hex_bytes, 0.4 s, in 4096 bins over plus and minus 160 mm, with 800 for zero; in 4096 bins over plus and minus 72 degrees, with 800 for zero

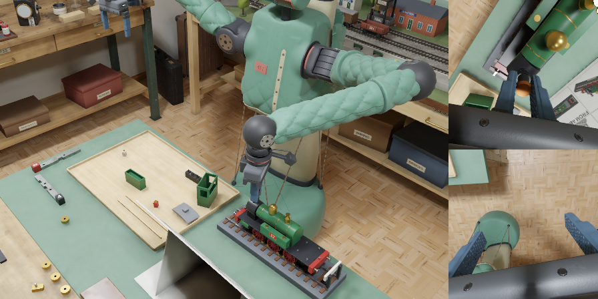R -407 717 1725, 0 100 0, -79 0 61, 110. L 93 883 978, 0 100 0, -35 0 -94, 19. Base. Camera 1047, 0 60 80, 100 -1 0

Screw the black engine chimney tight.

8017FC7FF8008008000007FF803801806802D04FF9800800800
